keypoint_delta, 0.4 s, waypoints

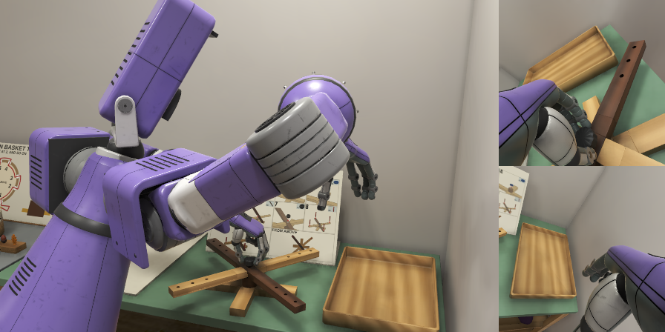R 182 318 935, 0 100 0, 76 0 65, 96, tips 15 -12 123, 21 106 124, 4 106 125, -13 107 122. L 0 600 1250, 0 100 0, -99 0 12, 24, tips 15 -27 124, 24 -66 125, 6 -66 126, -10 -43 56. Base. Camera 699, 0 26 97, 100 0 0

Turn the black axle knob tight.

R500500500 L501500500491500495503501507t500503500i500496500m500497500r500501501 B500500500
